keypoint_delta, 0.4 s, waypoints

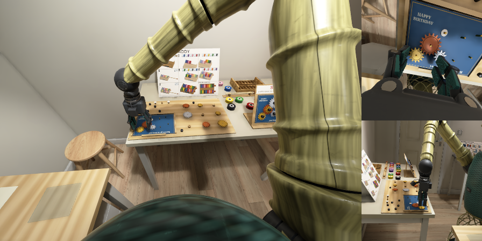R -196 448 431, 0 100 0, 100 0 1, 65. Camera 1300, 0 70 71, 100 0 0

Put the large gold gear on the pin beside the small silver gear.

R660498519508501515496500486
